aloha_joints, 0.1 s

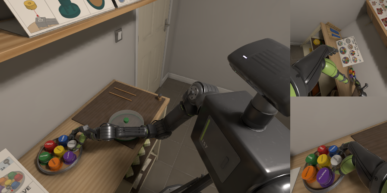R joints 20 13 -7 93 -20 -64 103, 621 -313 55, 73 19 -65, 26 -97 1, 55, tips 15 12 124, 24 81 125, 6 82 125, -10 41 63, -21 40 57. L joints -1 28 45 134 79 -79 81, 393 307 299, 45 -89 -9, -84 -45 30, 96, tips 15 12 123, 21 -106 124, 4 -106 125, -13 -107 122, -28 -104 102. Torso joints 473. Base. Camera 404 241 795, -19 -74 -64, -98 21 4
[-0.022, 0.490, 0.784, 2.344, 1.380, -1.383, 1.406, 1.00, 0.015, 0.012, 0.123, 0.021, -0.106, 0.124, 0.004, -0.106, 0.125, -0.013, -0.107, 0.122, -0.028, -0.104, 0.102, 0.342, 0.231, -0.130, 1.624, -0.357, -1.111, 1.794, 0.57, 0.015, 0.012, 0.124, 0.024, 0.081, 0.125, 0.006, 0.082, 0.125, -0.010, 0.041, 0.063, -0.021, 0.040, 0.057, 0.473, 0.000, 0.000, 0.000]

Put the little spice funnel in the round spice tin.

[-0.023, 0.489, 0.785, 2.345, 1.380, -1.383, 1.406, 1.00, 0.015, 0.012, 0.123, 0.021, -0.106, 0.124, 0.004, -0.106, 0.125, -0.013, -0.107, 0.122, -0.028, -0.104, 0.102, 0.322, 0.257, -0.103, 1.738, -0.308, -1.190, 1.740, 0.57, 0.015, 0.012, 0.124, 0.024, 0.082, 0.125, 0.006, 0.082, 0.125, -0.010, 0.040, 0.065, -0.021, 0.039, 0.059, 0.473, 0.000, 0.000, 0.000]
